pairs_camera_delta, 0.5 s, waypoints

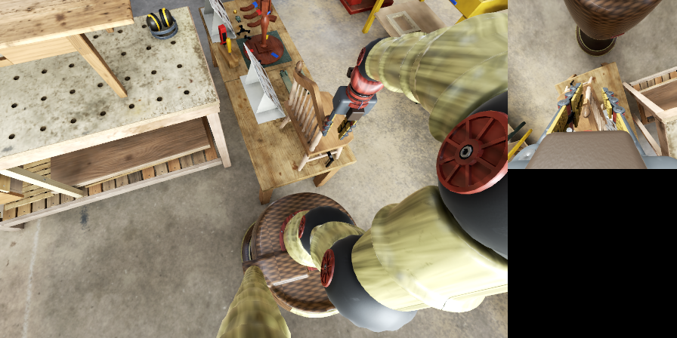R 259 -124 710, 0 36 93, -100 -1 0, 40. Base. Camera 1236, 0 -36 -93

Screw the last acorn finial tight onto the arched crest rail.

done
